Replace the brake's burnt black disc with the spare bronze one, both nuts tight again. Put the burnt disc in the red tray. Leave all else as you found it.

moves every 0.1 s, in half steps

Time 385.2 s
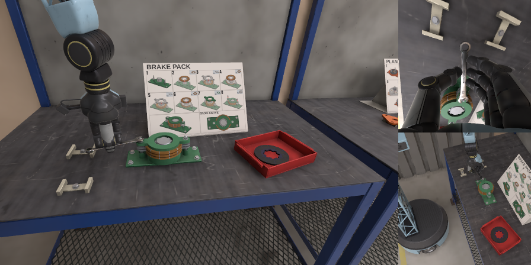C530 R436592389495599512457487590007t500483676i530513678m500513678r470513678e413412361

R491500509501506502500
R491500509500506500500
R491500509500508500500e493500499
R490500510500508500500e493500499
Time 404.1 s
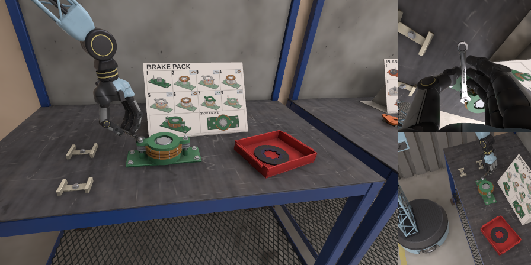C530 R439593415510599507571487569007t500482676i530511678m500513677r470515678e375438357

R510500513e461546488
Rt500527487i500491495m500493497r500482493
hold
Ri500493497m500492497
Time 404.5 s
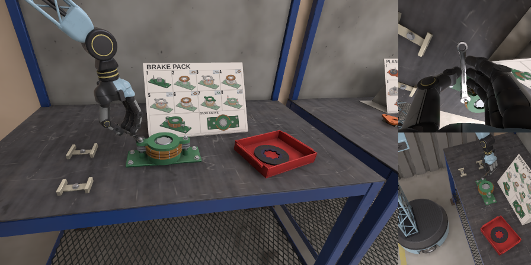C530 R439592415511599507572487568007t500482676i530509676m500512677r470515678e370443355

hold
R509500509i500496498e495512498
R513504507502506499500e461554483
R512502509e430598466
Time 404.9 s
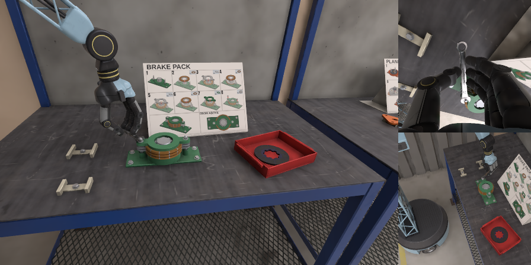C530 R439593415510599507573488567007t500482676i530509676m500512677r470515678e367447354

R500500500500500500500e503494501
hold
R505496504
hold
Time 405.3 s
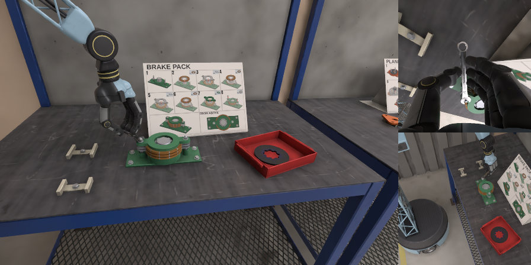C530 R439593415510599507572488568007t500482676i530509675m500513678r470515678e368446354

hold
hold
R503500501500498500500t500527486i500497499r500480491
R498498497500492500500
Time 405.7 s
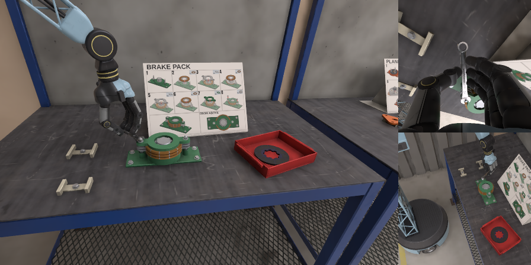C530 R439593415510599507571488570007t500483676i530510676m500513678r470515678e368446354

R494498494500488500500
R496500493501490502500
R499500494500494500500t500514494i500494498m500490496r500494499
R498500497i500495498m500487495
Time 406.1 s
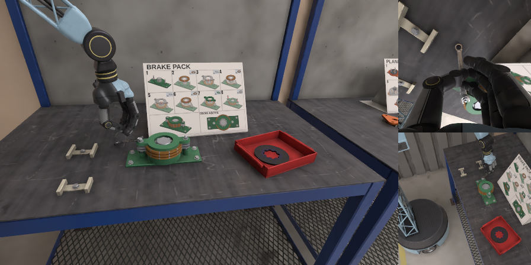C530 R438593414509599508566488574000t500498670i530505674m500514678r470499672e368444354

Rt500490506i500505503m500497500r500511507
Rt500494505i500504504m500496500r500507505
Rt500495505i500503504m500495500
R500494500i500499501m500494499
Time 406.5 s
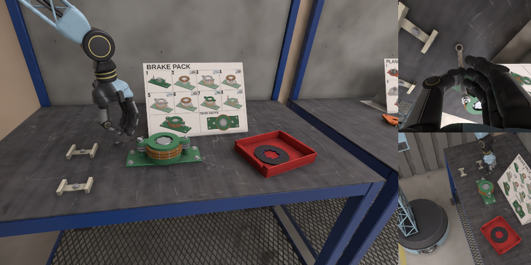C530 R438593414509599508566488574000t500491675i530508678m500512679r470507678e367444353

R500478500m500494499
R500462500t500507497i500496499m500494498r500496499
R499452498498498501500t500503499i500499500m500497499r500498500
R498454497496494505500t500502499r500499500
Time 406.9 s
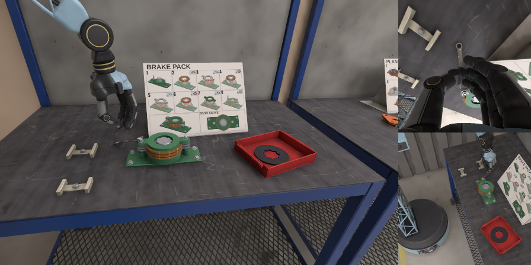C530 R438585413509599508565488575000t500492676i530505677m500512679r470505677e366439352

R496470497491486509500r500501500
R498488497488482511500r500501500
R499498498488484511500
R496500497491478508500e531490515
